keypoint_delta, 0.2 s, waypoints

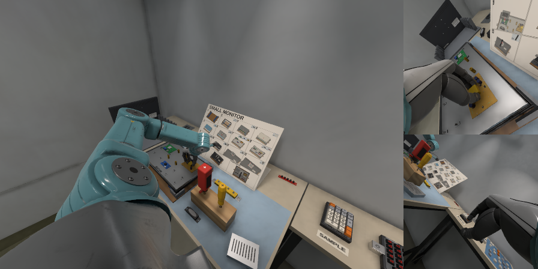R 330 474 -61, 14 82 55, 21 -57 79, 13, tips 15 27 125, 16 67 126, 6 44 74. L -60 545 578, 1 100 1, 70 0 -71, 19, tips 15 -29 124, 21 -62 126, 4 -63 125. Base. Head 60 32. Camera 598, 0 53 85, 100 0 0

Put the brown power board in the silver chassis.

R500500500501497503499503496t500500500i500500500m500500500 L501505499489500513509499492t501484496i499511497m500505498 B500500500
